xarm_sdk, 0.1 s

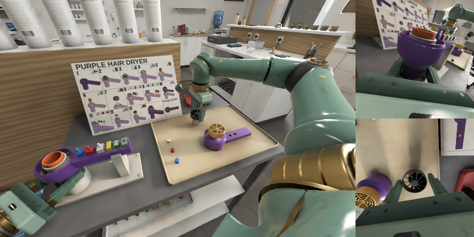R 478 -432 64, -1 1 -100, 93 -36 -1, 67. L 532 43 66, 40 -91 -8, -92 -40 0, 53. Base. Head -42 39. Camera 191 -57 409, 58 -52 -62, -67 -75 0
right.set_servo_cartesian([478.3, -431.8, 63.9, -179.3, -0.2, 68.9])
right.set_gripper_position(521)
left.set_servo_cartesian([531.6, 43.1, 66.0, -179.5, -85.2, -66.9])
left.set_gripper_position(409)
base.move(0.0, 0.0, 0.0)
head.move(-41.8, 38.7)

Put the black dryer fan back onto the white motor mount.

right.set_servo_cartesian([478.5, -431.8, 63.8, -179.4, -0.2, 68.9])
right.set_gripper_position(371)
left.set_servo_cartesian([531.6, 43.4, 63.7, -177.3, -84.7, -69.1])
left.set_gripper_position(338)
base.move(0.1, -0.2, 0.0)
head.move(-41.7, 38.6)
